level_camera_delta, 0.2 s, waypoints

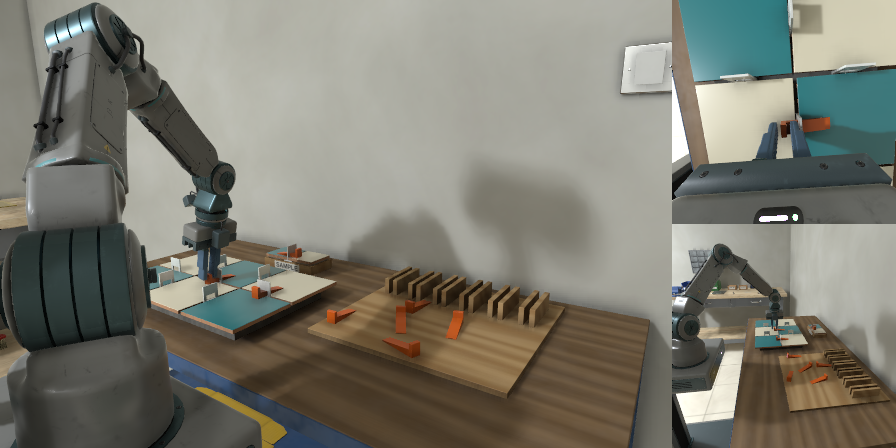R -294 317 981, -17 98 12, 59 0 80, 17. Base. Camera 1202, 0 21 98, 100 2 0

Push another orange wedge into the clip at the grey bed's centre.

R500501500500500500502 B500500500
